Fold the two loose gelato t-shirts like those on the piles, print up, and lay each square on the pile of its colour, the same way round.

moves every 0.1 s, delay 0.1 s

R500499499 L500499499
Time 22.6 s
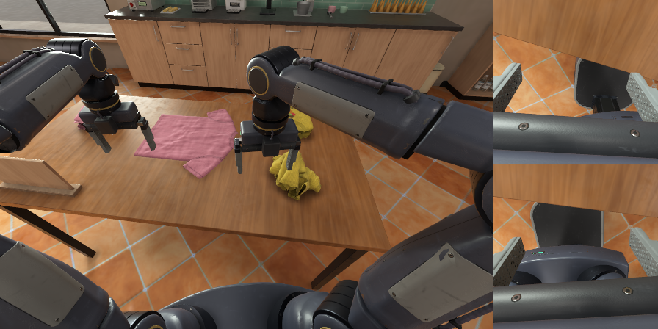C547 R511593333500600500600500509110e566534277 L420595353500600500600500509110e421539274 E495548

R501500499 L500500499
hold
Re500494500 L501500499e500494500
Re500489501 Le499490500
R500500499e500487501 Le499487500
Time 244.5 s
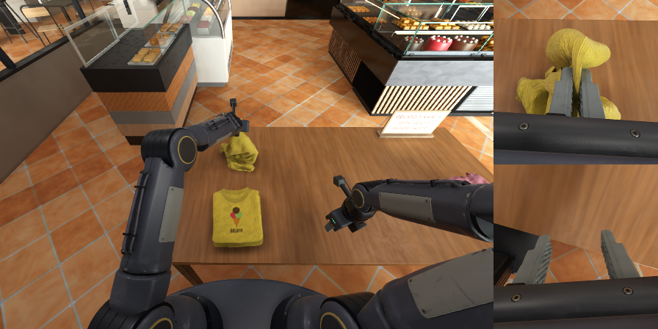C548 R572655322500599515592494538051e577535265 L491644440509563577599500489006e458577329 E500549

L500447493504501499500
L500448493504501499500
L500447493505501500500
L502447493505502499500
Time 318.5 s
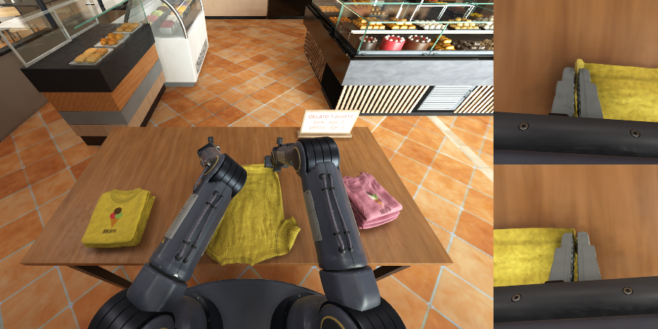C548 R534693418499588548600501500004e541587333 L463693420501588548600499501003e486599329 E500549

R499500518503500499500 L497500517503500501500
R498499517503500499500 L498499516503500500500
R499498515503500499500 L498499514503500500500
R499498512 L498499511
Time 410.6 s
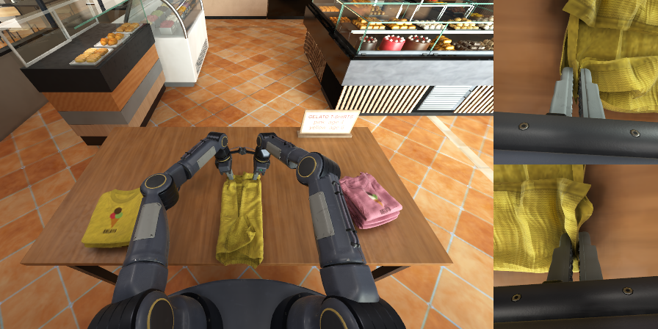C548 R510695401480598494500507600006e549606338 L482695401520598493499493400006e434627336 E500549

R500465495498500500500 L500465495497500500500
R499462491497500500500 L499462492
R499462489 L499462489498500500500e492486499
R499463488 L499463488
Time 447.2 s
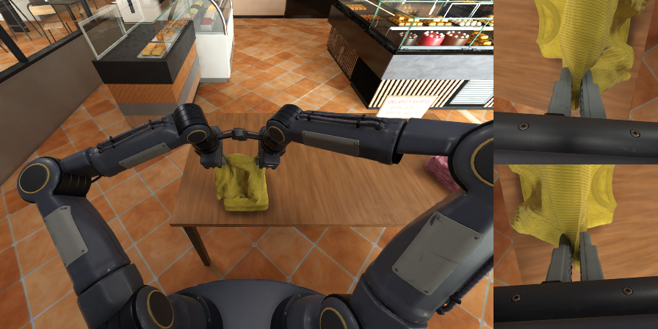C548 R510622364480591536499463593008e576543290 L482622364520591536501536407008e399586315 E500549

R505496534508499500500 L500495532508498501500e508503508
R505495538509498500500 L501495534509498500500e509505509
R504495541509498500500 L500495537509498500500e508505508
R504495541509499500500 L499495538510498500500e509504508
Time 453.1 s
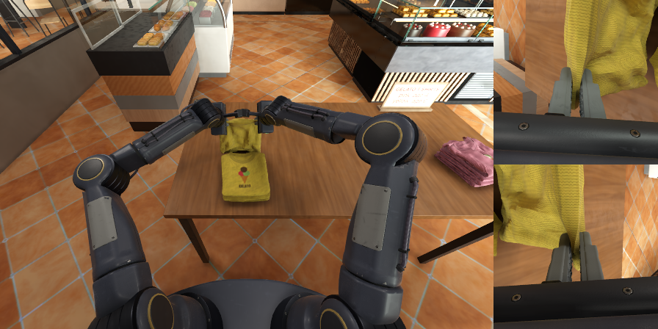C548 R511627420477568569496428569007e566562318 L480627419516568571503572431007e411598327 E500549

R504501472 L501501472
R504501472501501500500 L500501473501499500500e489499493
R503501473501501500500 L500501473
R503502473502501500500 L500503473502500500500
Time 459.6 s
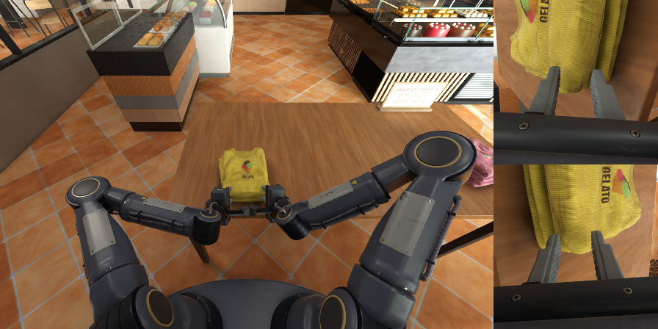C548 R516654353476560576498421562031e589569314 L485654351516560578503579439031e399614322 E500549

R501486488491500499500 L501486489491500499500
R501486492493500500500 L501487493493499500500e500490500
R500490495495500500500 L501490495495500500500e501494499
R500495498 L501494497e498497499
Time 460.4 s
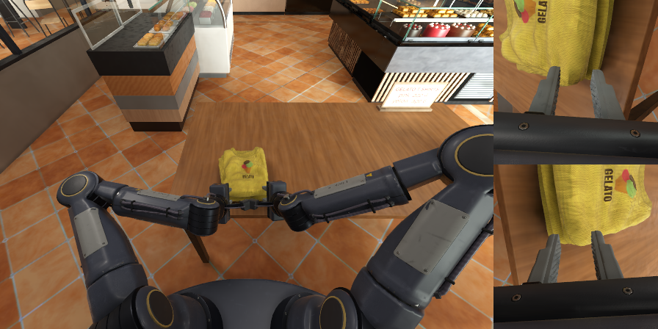C548 R516649349477570568497430571031e588556302 L485648347516570570503570429031e399607322 E500549

R500495500498500500500 L499496501499500500500
R500491503496500500513 L498491503497500500513
R500485506494500499500 L498485505494500500500
R500481508492500499519 L497480508491499500528e495490495
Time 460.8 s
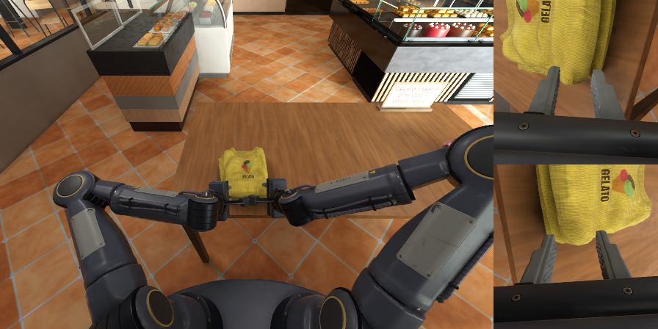C548 R516646350477573565497433574045e587553299 L485646348516572567503568427040e398606321 E500549

R499477511489500500500e496485479 L497478511489499499500
R499478514487500500514e502495490 L496478514487500499514
R498483517486500500500 L496484516485500499500
R498492518484499499505 L496491518484500499505
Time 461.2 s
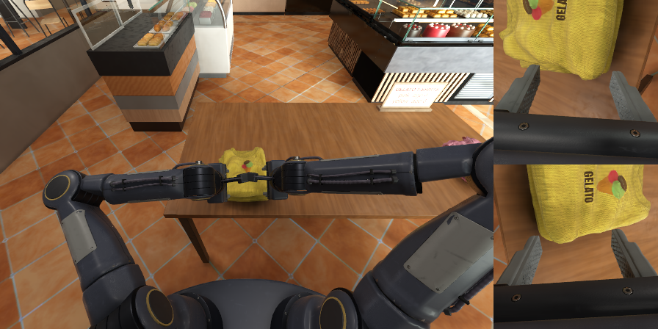C548 R516638355478582553497445584072e586547291 L483638353517582554504554416072e397602319 E500549

R497500520483499499500 L497499521485500499500
R498506523484500500505 L497504524485500499505e508509508
R498509525485500500500 L498509526485500499500e511513511
R499511525485500499506 L498511526485500499506e515513513
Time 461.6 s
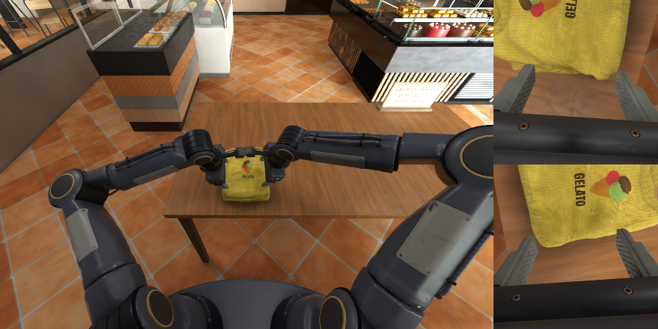C548 R515638365478592532496466594082e588555301 L482638363518592534505534406083e398603320 E500549

R499513522484500499500 L499513522485500499500
R499515518485500499500 L499515517485500499500
R499519512487500499500 L500519512487500499500
R499524506490500499500 L500523508490500500500
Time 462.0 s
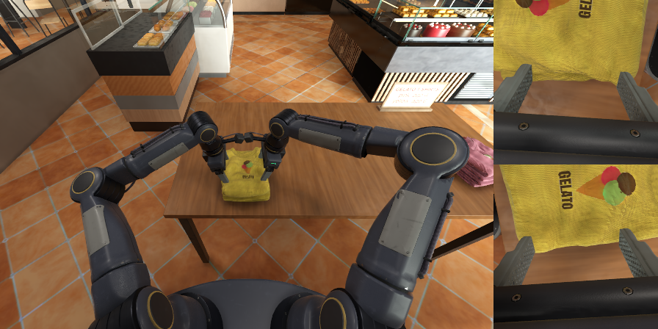C548 R515644374479597510495488599088e585568315 L481644372519597512505512401089e404608325 E500549

R500526503493500500500 L500525503493500500500
R500525501495500500500 L500525501495500500500e505518504
R500520500497500500500 L499520500497500500500
R500513499498500500500 L500514499498500500500
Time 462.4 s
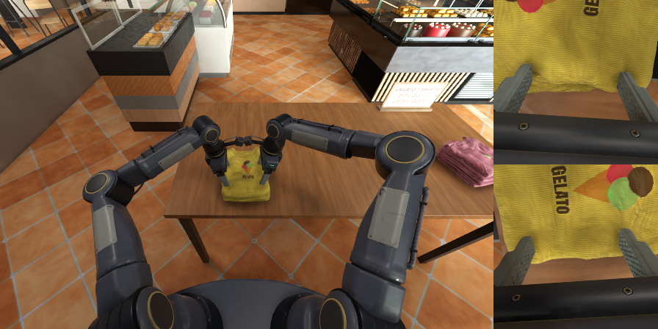C548 R514655375480598500495499600088e582576322 L481655373520598502505501400089e408613327 E500549

R501507499 L500507499
L500502499
hold
hold
hold
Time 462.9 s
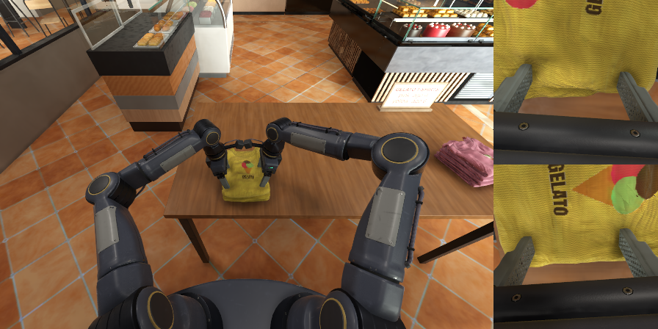C548 R514658375480598499495500600088e581579324 L481658373520598501505500400089e408616327 E500549

hold
hold
R499499500
hold
R500499499
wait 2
R500493499 L500493499
R500485499 L500485499
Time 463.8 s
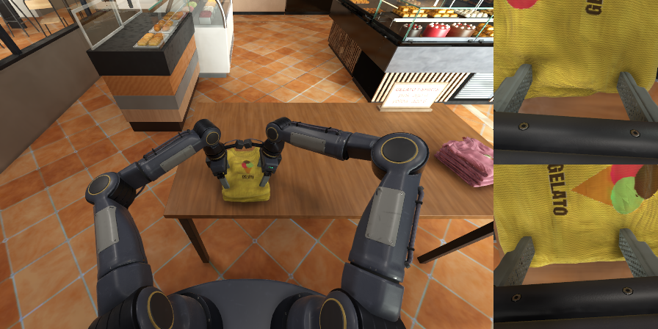C548 R514658375480598499495500600088e581578324 L481658373520598501505500400089e408616327 E500549

R500474499501500500500e500492495 L501475499501500500500
R500468498502501500500e501489493 L500468498502499500500
R502465496503504499500 L499464497503497501500
R504466495505507498500 L498466495505494502500e498480497
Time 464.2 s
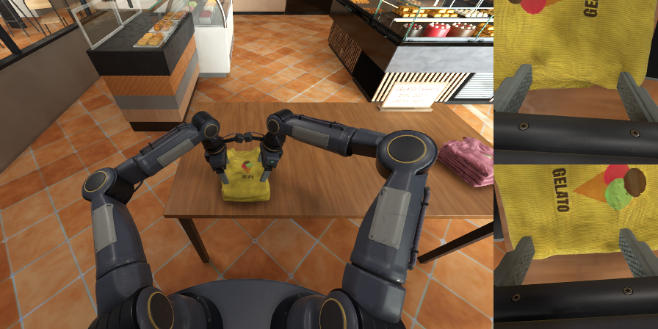C548 R514648375480598500496499600088e582575321 L481648373520598502506501400089e408610327 E500549

R508469492506510497500 L494469492506491503500e494481494
R513472488507513497500 L488472488506489503500e490482491
R520475483507514497500 L483474484507489503500
R525477479507514497500 L479477480507489503500
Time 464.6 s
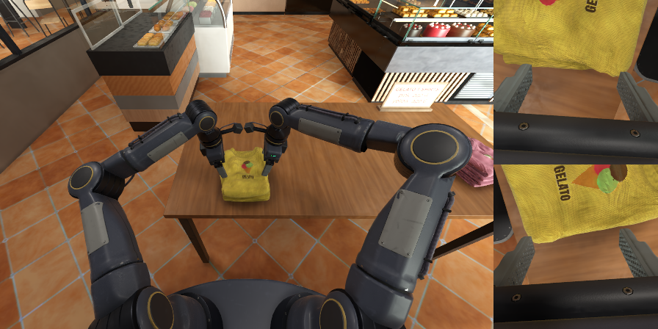C548 R517635372484598511510491599088e583564313 L478635370515598512517509402089e406602325 E500549

R528479475507514498500 L476480477507489503500e477472475
R530482473506513498500 L474483475506490503500e476471471
R532486472505512497500 L473486474506490503500
R531490473505511497500 L473490474505491503500
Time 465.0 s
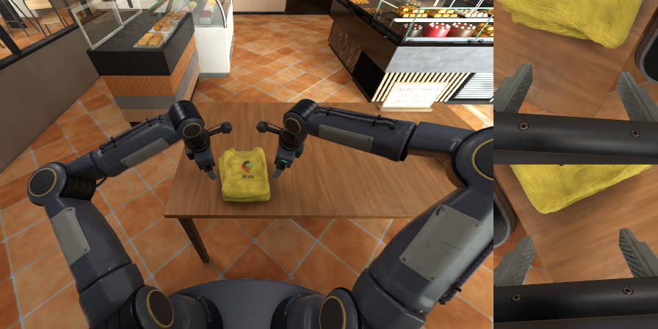C548 R529627363491597523528480594088e588551295 L469627362508597524531520407089e396591315 E500549

R529494475505509498500 L474493476504492502500
R527495476504508498500 L476495477503493502500
R520497481503506499500 L483497482503495502500e487497482
R515499487502505499500 L488499488
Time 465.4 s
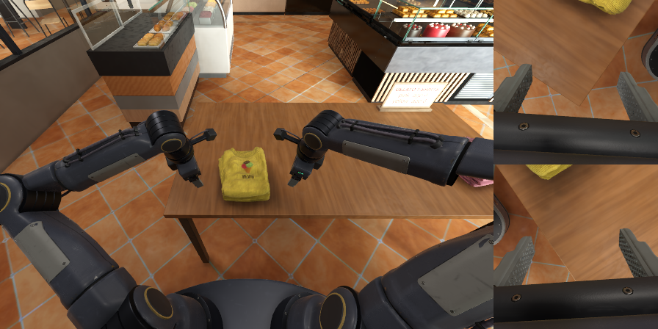C548 R541624353498595531540473587088e588542277 L458624352502595531542527413089e387586303 E500549

R508500493 L494500494501499501500
hold
hold
hold
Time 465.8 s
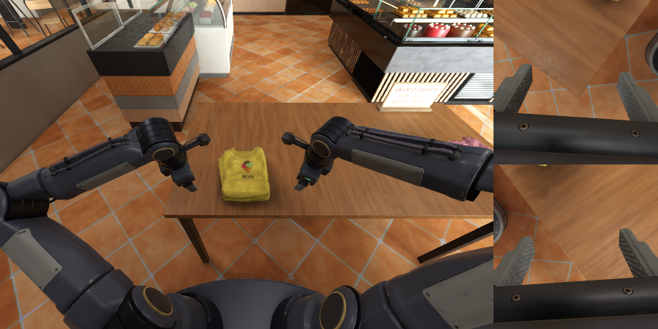C548 R545624349500595533544471585088e587540270 L455624349500594533543530415089e385586300 E500549

L500499499
hold
hold
hold
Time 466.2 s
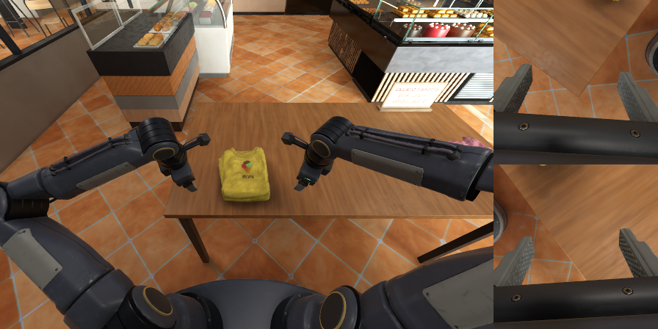C548 R545624349500595532544471585088e587540270 L455624349500594533543530415089e385585300 E500549

hold
hold
hold
hold
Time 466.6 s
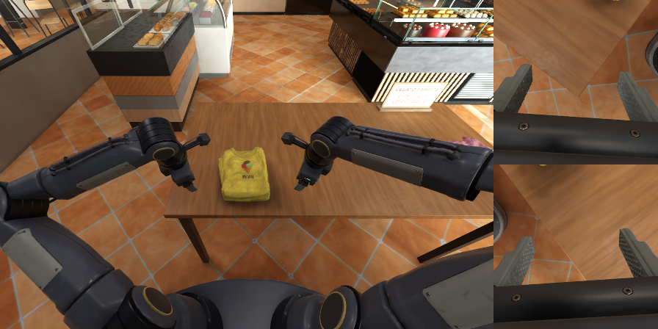C548 R545624349500595532544471585088e587540270 L455624349500594533543530415089e385585300 E500549

done
